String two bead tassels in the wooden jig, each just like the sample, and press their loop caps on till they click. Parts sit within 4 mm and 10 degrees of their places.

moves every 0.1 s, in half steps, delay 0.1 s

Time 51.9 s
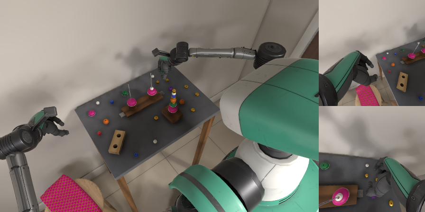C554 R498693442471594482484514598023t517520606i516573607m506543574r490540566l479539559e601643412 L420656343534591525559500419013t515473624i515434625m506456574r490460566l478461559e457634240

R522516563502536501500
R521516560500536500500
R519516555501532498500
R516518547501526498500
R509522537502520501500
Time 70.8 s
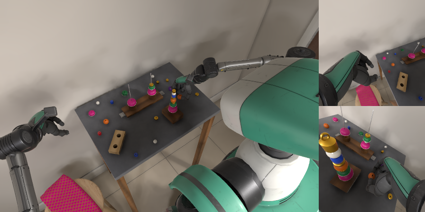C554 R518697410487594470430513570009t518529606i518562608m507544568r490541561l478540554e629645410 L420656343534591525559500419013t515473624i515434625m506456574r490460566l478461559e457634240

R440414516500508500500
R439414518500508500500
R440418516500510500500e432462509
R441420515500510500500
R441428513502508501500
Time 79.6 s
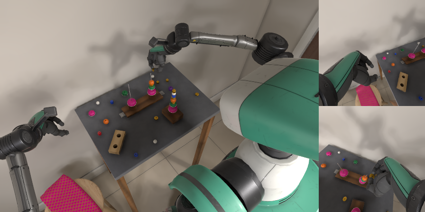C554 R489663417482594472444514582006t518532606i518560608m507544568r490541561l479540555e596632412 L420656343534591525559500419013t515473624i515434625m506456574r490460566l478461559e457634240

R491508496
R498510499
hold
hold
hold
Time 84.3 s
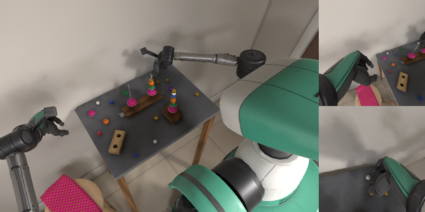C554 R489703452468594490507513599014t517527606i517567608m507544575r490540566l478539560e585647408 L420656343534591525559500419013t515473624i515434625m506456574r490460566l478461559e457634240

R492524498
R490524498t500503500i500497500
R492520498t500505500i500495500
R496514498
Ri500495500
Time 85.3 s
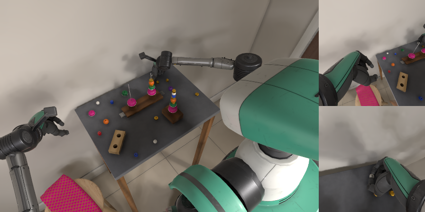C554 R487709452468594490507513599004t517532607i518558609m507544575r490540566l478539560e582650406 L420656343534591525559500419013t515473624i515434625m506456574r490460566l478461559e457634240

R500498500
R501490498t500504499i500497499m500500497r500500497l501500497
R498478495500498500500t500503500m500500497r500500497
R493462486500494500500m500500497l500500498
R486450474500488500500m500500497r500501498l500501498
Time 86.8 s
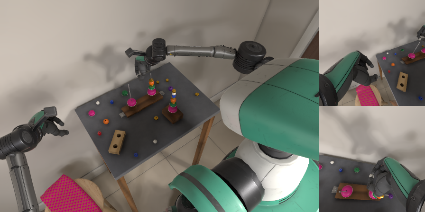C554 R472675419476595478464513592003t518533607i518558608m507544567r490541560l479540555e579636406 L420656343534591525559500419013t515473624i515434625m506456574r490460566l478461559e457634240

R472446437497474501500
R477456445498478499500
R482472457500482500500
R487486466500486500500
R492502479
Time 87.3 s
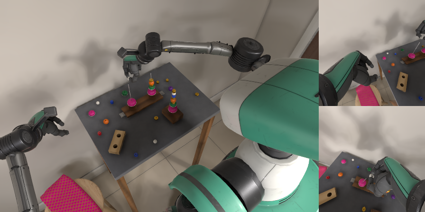C554 R466662403482594473445513582003t518533607i518558608m507544567r490541560l479540555e574631403 L419656343534591525559500419013t515473624i515434625m506456574r490460566l478461559e457634240

R497510492499496502500
R499510497
hold
hold
hold
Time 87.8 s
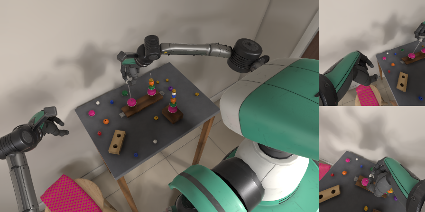C554 R465664400482594472442513580003t518533607i518558608m507544567r490541560l479540555e573631403 L420656343534591525559500419013t515473624i515434625m506456574r490460566l478461559e457634240

R502504501
R502508501
R502510501
R500508500t499502499r500501499
R500508500
R500510500
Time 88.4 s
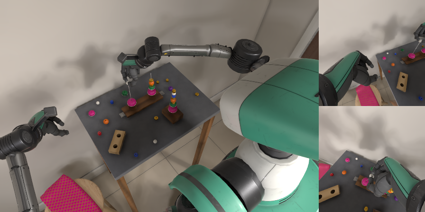C554 R465666400482594472442513580003t518533607i518558608m507544567r490541560l479540555e573632403 L420656343534591525559500419013t515473624i515434625m506456574r490460566l478461559e457634240

R500520500
R502530501i501497498
R503546499t500501499r500500501
R501558498
R500568500t499501499
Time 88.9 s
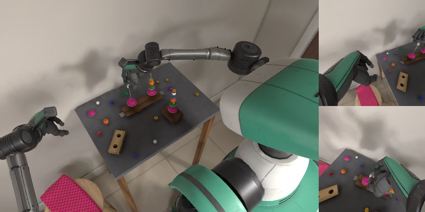C554 R465672400482594472441513580003t518533606i519558608m507544567r490542560l479540555e574635404 L420656343534591525559500419013t515473624i515434625m506456574r490460566l478461559e457634240

R502570501
R502564501
R501550498
R501536498
R500524500501500498500i500497499
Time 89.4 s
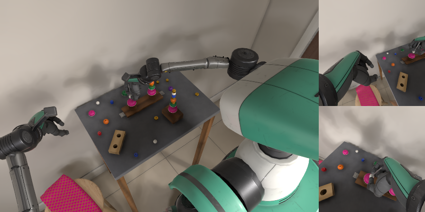C554 R465689400482594472442513580003t517533606i519558608m507544567r490542560l479540555e575643403 L420656343534591525559500419013t515473624i515434625m506456574r490460566l478461559e457634240

R500512500i500499500
R500504500t500499500i500501500
Rt500498500i500501500
Rt500497501i500502500
Rt500497501i500503500
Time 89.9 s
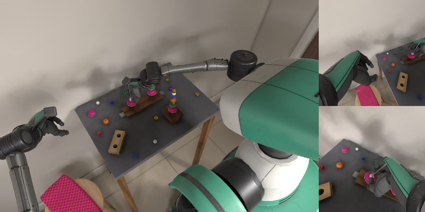C554 R465692400483594472442513580005t517532606i518560608m507544567r490542560l479540555e574644403 L420656343534591525559500419013t515473624i515434625m506456574r490460566l478461559e457634240

Rt500494501i499507499m500500501r500500501l500500501
Rt500497499m500500504r500500502l500500502
Rm500500505
R502496501m500500504r500500502l500500502 L501496498
R504484502m500500503r500500502 L502490495500502500500
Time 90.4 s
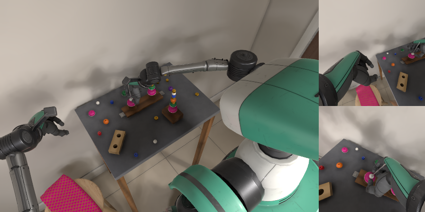C554 R465692400483594472442513580013t517527606i517567607m507544572r490542562l478540557e574644403 L420656343534591525559500419013t515473624i515434625m506456574r490460566l478461559e457634240

R506468505l500500502 L510490493
R512446508r500500502 L523506493500502500500
R519428511500498500500l500499501 L540526494500504500500
R529410513501496498500r500499501 L560544494500506500500
R542404519t500497500i499503500r500499501 L572556496500508500500
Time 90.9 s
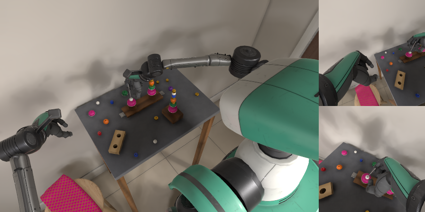C554 R468680402483594472441513580013t517527606i517567607m507543574r490541565l478540559e578637406 L425658342535591524557500418013t515473624i515434625m506456574r490460566l478461559e461630235

R559412525500498500500l501500501 L579566496500508500500
R574428531i500502500 L582572498500508500500e521482474
R588448538497500501500 L584574499500508500500e517484481
R598466540497500503500 L584572499500508500500e511486490
R604478541497500503500 L584574499498508499500e505492494
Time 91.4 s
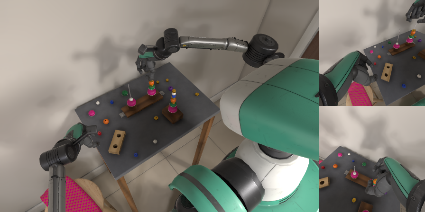C554 R483662409483594472440512579017t517524606i517569608m507544574r490540566l479539560e591632411 L444674341536591522552500414013t515473624i515434625m506456574r490460566l478461559e465625229

R606484542497500503500 L583570501500508500500
R607492540495500502500 L580570499500508500500
R607496540495502502500 L571566499501508498500
R606496542497502503500 L556556502501506498500
R606498542496502505500 L540546503500504500500
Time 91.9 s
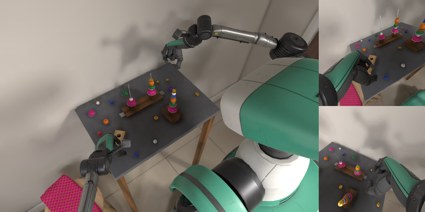C554 R513658421479593470441512580018t517524606i517569608m507544574r490540566l479539560e624634412 L466694341538591519545500411013t515473624i515434625m506456574r490460566l478461559e464625230

R606498542 L527534504
R607498540497500503500 L514522502
R603498538497500503500 L506512501
R598498536496502505500
R586498533
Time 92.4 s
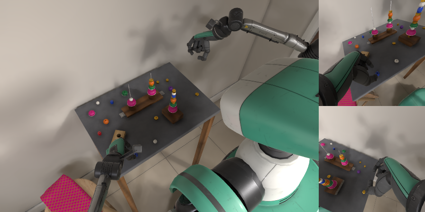C554 R537657432475591468441512580018t517524606i517569608m507544574r490540566l479539560e643635406 L471700342538591518544500410013t515473624i515434625m506456574r490460566l478461559e463628231

R571500528497500501500
R552498521497500501500
R535500514
R519500506
hold
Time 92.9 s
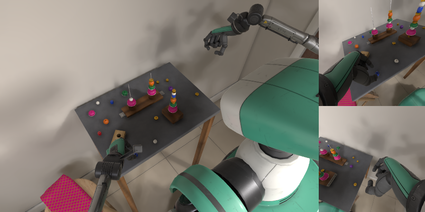C554 R554657439473590466441513580018t517524606i517569608m507544574r490540566l479539560e656634398 L471701342538591518544500410013t515473624i515434625m506456574r490460566l478461559e463628231

hold
hold
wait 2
R498500499
hold
hold
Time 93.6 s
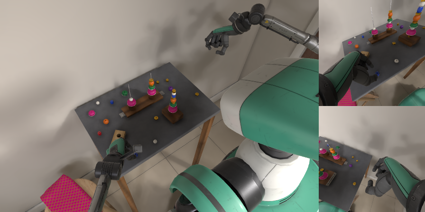C554 R554657439473590466441513580018t517524606i517569608m507544574r490540566l479539560e655634398 L471700342538591518544500410013t515473624i515434625m506456574r490460566l478461559e463628231

hold
L504508500
L509516500
L512522499
L511524501t500497500i500502500
L509520500t500495500i500504500
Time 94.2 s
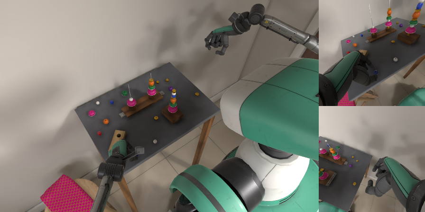C554 R554657439473590466441513580018t517524606i517569608m507544574r490540566l479539560e655634399 L473704342538591519544500410013t515473624i515434625m506456574r490460566l478461559e462629232

L506514501i500504500
L504506502t500496500i500504500
Lt500496500i500504500
Li500505500
Lt500499499i500502499
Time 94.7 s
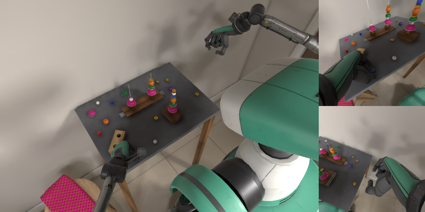C554 R554657439473590466441513580018t517524606i517569608m507544574r490540566l479539560e655634399 L474707342538591518544500410005t515467624i515439626m506456574r490460566l478461559e461631233

Lt501497499i501504499m500500498r500500498l501500499
Lm500500497r500500497l501500497
L500498500t501494499i501504499m500500497r500500497
L500490500t500495499m500500497r500500497l500500498
L502478505m500500497l500499498
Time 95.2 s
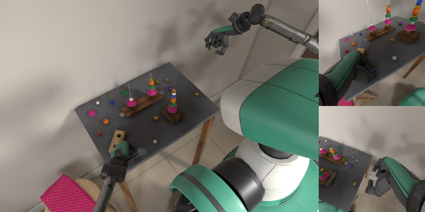C554 R554657439473590466441513580018t517524606i517569608m507544574r490540566l479539560e655634399 L474706342538591518544500410004t515467624i516440626m507456571r490460563l479461557e461631233

L504464520r500499498
L509456539500498500500
L514448561500496500500
L517446578500494500500
L518444590500494500500
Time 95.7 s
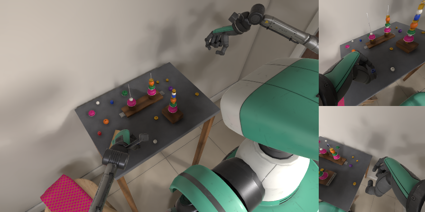C554 R554657439473590466441513580018t517524606i517569608m507544574r490540566l479539560e655634399 L476696352537591519546500411004t515467624i516440625m507456569r490459561l479460555e459635236

L519444592500494500500
L519442592500492500500
L519444592500492500500
L519444592502494501500
L520444591502494501500e496520615
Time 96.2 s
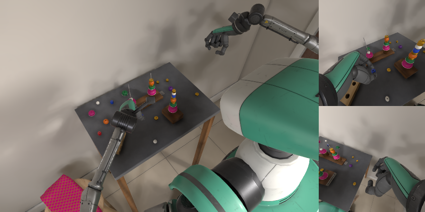C554 R554657439473590466441513580018t517524606i517569608m507544574r490540566l479539560e655634399 L480682376537591521551499414004t515467624i516440625m507456569r490459561l479460555e452653260

L520444591502494501500
L520444591500494500500
L518444590500494500500
L519444588502492501500
L516452580
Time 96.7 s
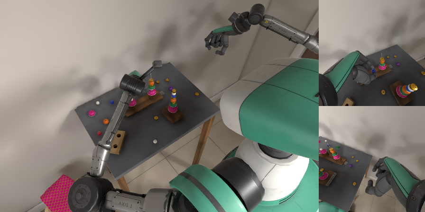C554 R554657439473590466441513580018t517524606i517569608m507544574r490540566l479539560e655634399 L485666402536591523556499417004t515467624i516440625m507456569r490459561l479460555e454654296

L514460570502494501500
L512472556
L509484544502496501500
L505500527
L502508514
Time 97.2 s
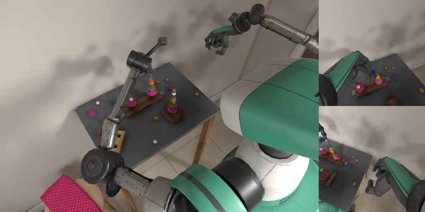C554 R554657439473590466441513580018t517524606i517569608m507544574r490540566l479539560e655634399 L487660416535591524558500419004t515467624i516440625m507456569r490459561l479460555e459651309

L500508504
hold
hold
hold
L503502497
L508504497t502495499
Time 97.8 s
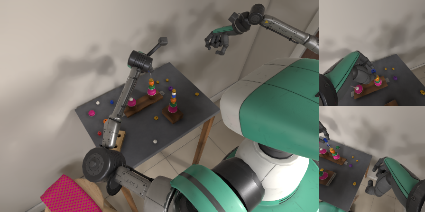C554 R554657439473590466441513580018t517524606i517569608m507544574r490540566l479539560e655634399 L487661417534591525559500419004t515467624i516440625m507456569r490459561l479460555e459651310

L505506498
L503506499
L500506500
L500508500
L500508500t499496499i500505499
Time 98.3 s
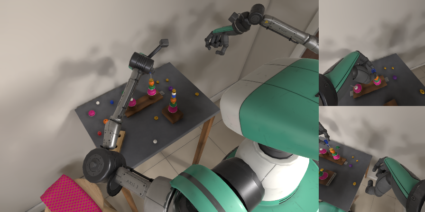C554 R554657439473590466441513580018t517524606i517569608m507544574r490540566l479539560e655634399 L488663416534591525559500419003t517467624i516440625m507456569r490459561l479460555e460652309

L501510498
L501516498e497500497
L500524500
L500530500
L500534500
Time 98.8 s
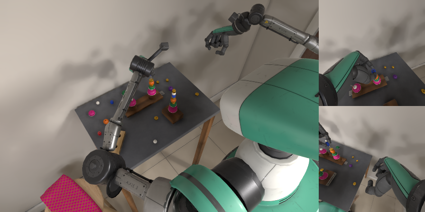C554 R554657439473590466441513580018t517524606i517569608m507544574r490540566l479539560e655635399 L488667416534591525559500419004t516467624i515440626m507456569r490459561l479460555e459653308

L501530498
L498520499t500497499i501504499
L498510499t500499500i500501500
L500504500t500501500i500499500
Lt500501500i500499500
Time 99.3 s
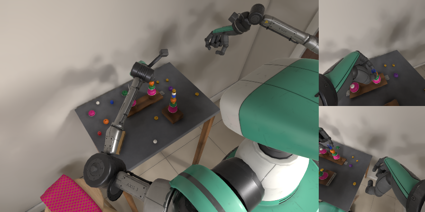C554 R554657439473590466441513580018t517524606i517569608m507544574r490540566l479539560e655635399 L488673416534591525559500419005t516467625i516439626m507456569r490459561l479460555e459656307

Lt500502500i500498500
L500500500t500502500i499497500
Lt500505500i499494500m500500501r500500501l500500501
Lt500504500m500500502r500500502l500500502
Li500497500m500501503r500501503
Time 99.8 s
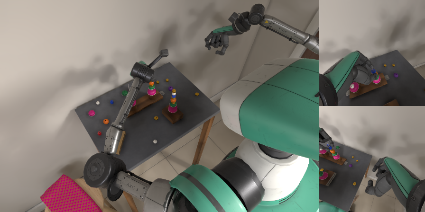C554 R554657439473590466441513580018t517524606i517569608m507544574r490540566l479539560e655635399 L488674416534591525559500419010t515471625i515436626m507456569r490459561l479460555e459656307

Lm500501503r500501503l500500502
Lt500501500i500499500m500500501r500500501
Lt499508501i499490501l500501501
Lt499521502i499477501m500499501
Lt500531500i500471499m499500502r500500501l500501501
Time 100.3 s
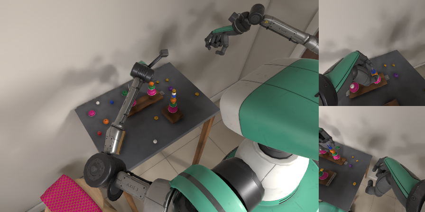C554 R554657439473590466441513580018t517524606i517569608m507544574r490540566l479539560e655635399 L488674416534591525559500419021t515478625i515426627m507457572r490459564l478460558e459656307

Lt501530497i501473496r500500502
Li501484497l501500501
Lm500500501
Lt500503499
hold
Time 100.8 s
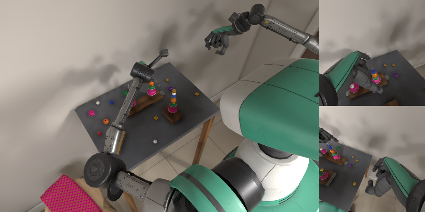C554 R554657439473590466441513580018t517524606i517569608m507544574r490540566l479539560e655635399 L488674416534591525559500419071t515512623i515394624m506457574r491459566l479461559e459656307

hold
L495492498498500499500t500490501i500504501
L486486498496500498500t500485502i500510502
L471492500496502500500t500485498i500514501
L463506505494504499500t500488492i500514495
L455520508491506500500t500488484i500511490
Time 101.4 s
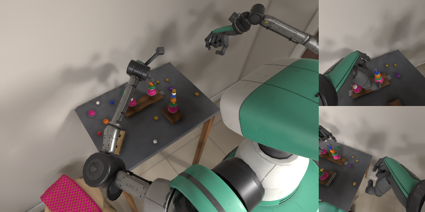C554 R554657439473590466441513580018t517524606i517569608m507544574r490540566l479539560e655635399 L483673416535591521558497418045t515494621i515411624m506457574r491459566l479461559e459655307

L453530511491506500500t501490485i501511483
L453536511491506500500t501490490i501510487
L455538512491506500500t500496496i501505493
L455536512491506500500t500496499i500503499
L455538512492506498500t500499500i500501500
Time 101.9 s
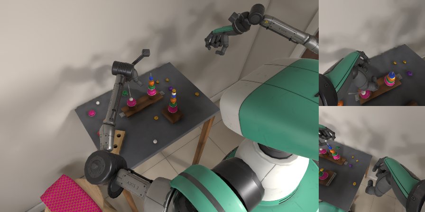C554 R554657439473590466441513580018t517524606i517569608m507544574r490540566l479539560e655635399 L472681419536592512553490416026t516481606i516424608m506457574r491459566l479461559e460655309

L455538512493506501500t500498500i500502500m500500497r500500498l500500498
L455540512497506503500t500501500m501500500r499500500l500500501
L457538513498506504500t500499499i500503499m500500499r500500499l500500499
L457540511498506504500t500499500i500501500m500500501r500500501l500500501
L457540511498506505500t500499500i500502500r500501500
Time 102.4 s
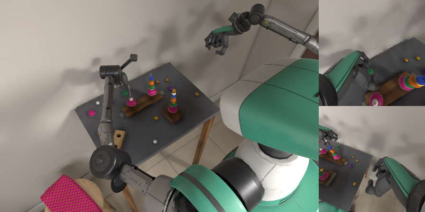C554 R554657439473590466441513580018t517524606i517569608m507544574r490540566l479539560e655635399 L461691421536593505548486413023t516480606i517427607m506457573r490459565l479461559e463655313

L460542510498506505500i500499500m500500501r500500501
L467544509500506504500
L476542509500504504500i500499500
L487536505
L498524504
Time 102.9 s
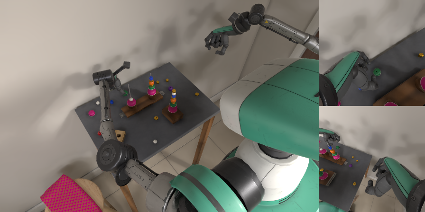C554 R554657439473590466441513580018t517524606i517569608m507544574r490540566l479539560e655635399 L452702424533594502544487411022t516479606i517426607m506457574r490460566l479461559e467656318

L502514501500500500500
hold
hold
hold
L504508500
L509516500
